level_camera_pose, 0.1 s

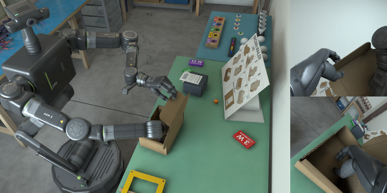R 4 1007 718, 13 99 -3, 28 -1 96, 30, tips 15 24 125, 24 69 125, 6 69 126, -10 40 66, -21 40 59. L 47 799 783, 68 61 -40, -53 79 31, 31, tips 15 -24 125, 23 -70 125, 6 -70 125, -10 -40 65, -21 -39 59. Base. Camera 1825, -6 70 71, 100 9 0
R501752430513599497528499596030t500500500i500500500m500500500r500500500l500500500 L512700446568561460447579531031t500500500i500500500m500500500r500500500l500500500 B500500500

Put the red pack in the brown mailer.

R501754429513599495529501596033i501506501 L510698447568562460447579531031i500501500m500501500r500500501
